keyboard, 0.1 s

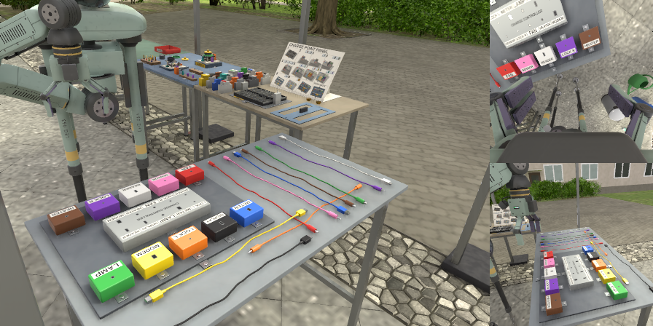R -425 335 897, 0 100 0, -93 0 -37, 120. Base. Camera 628, 2 46 89, 100 -3 0

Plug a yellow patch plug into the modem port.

B 23 -17 0.0
